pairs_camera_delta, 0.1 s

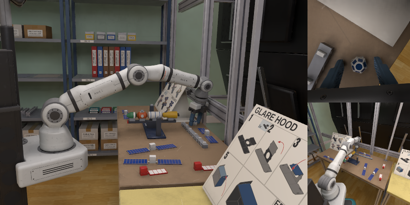R 226 109 1474, -17 91 37, 72 -14 68, 55. Base. Camera 429, 2 -98 -21

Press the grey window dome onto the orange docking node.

grip=-40 | base forward=+0 left=+0 turn_left=+0.0
